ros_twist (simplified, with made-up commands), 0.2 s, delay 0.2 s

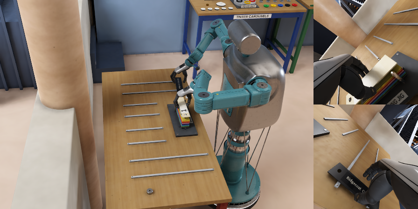R 344 -363 41, 0 0 -100, 99 -10 0, 51, tips 15 14 124, 21 79 125, 4 79 125. L 401 -10 108, 2 7 -100, -100 3 -1, 40, tips 15 -18 124, 21 -73 125, 4 -73 126. Base. Camera 822 1532 1333, -13 -78 -61, -99 15 2

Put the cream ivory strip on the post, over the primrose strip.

right_twist: {linear: {x: 0.000, y: 0.000, z: 0.000}, angular: {x: 0.00, y: 0.00, z: 0.00}}
right_gripper: {position: 0.051}
right_thumb: {thumb_x: 0.000, thumb_y: 0.000, thumb_z: 0.000}
right_index: {index_x: 0.000, index_y: 0.000, index_z: 0.000}
right_middle: {middle_x: 0.000, middle_y: 0.000, middle_z: 0.000}
left_twist: {linear: {x: 0.000, y: 0.000, z: 0.000}, angular: {x: 0.00, y: 0.00, z: 0.00}}
left_gripper: {position: 0.026}
left_thumb: {thumb_x: 0.000, thumb_y: 0.000, thumb_z: 0.000}
left_index: {index_x: 0.000, index_y: 0.000, index_z: 0.000}
left_middle: {middle_x: 0.000, middle_y: 0.000, middle_z: 0.000}
cmd_vel: {linear: {x: 0.000, y: 0.000}, angular: {z: 0.00}}
